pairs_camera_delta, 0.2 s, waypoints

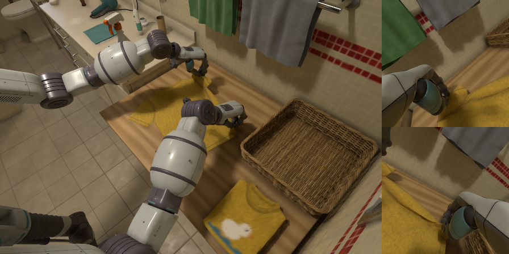R 167 -11 904, 26 50 82, 83 -55 7, 0, tips 22 54 150, 30 72 154, 7 68 152. L 40 -247 1032, 24 51 83, -84 54 -9, 0, tips 23 -54 150, 30 -71 154, 7 -66 152. Base. Camera 771, -7 -60 -79

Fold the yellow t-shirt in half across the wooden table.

R: position x=-5 y=+2 z=-1 rotation rx=+2.0 ry=+2.3 rz=-1.8 thumb thumb_x=+3 thumb_y=+24 thumb_z=-11 index index_x=-1 index_y=-21 index_z=-9 middle middle_x=+0 middle_y=-7 middle_z=-3 | L: position x=-20 y=+9 z=-6 rotation rx=+1.5 ry=+2.4 rz=-1.9 thumb thumb_x=+3 thumb_y=-22 thumb_z=-10 index index_x=-1 index_y=+21 index_z=-9 middle middle_x=+0 middle_y=+4 middle_z=-2 | base forward=+0 left=+0 turn_left=+0.0
